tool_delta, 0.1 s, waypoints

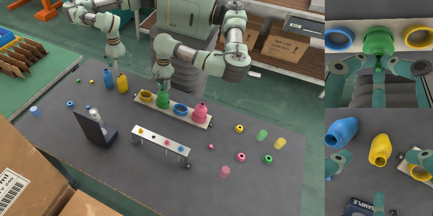R -209 700 808, 0 100 0, 90 0 -43, 82, tips 0 -49 147, 42 25 146, -42 25 146. L 13 714 692, 0 100 0, -100 0 -4, 7, tips 0 11 146, 11 -6 146, -10 -6 145. Base. Camera 861, 1 79 62, 100 -1 0

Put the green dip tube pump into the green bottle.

R500501510500500500477t500512500i490494500m510494500 L500499501500500500493t500500500i500501500m501500500 B500500500
